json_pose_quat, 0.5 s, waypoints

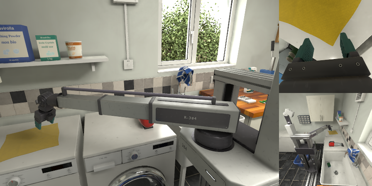R 807 -520 996, 29 -28 -91, -69 -72 0, 67. Base. Camera 492 435 1445, -27 -91 -31, -95 30 -3
{"arm": {"position": [0.807, -0.520, 0.996], "rotation": [0.075, 0.907, -0.367, 0.193], "gripper": 0.067}, "base": [0.000, 0.000, 0.000]}

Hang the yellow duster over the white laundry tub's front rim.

{"arm": {"position": [0.807, -0.520, 0.901], "rotation": [0.078, 0.906, -0.366, 0.200]}}
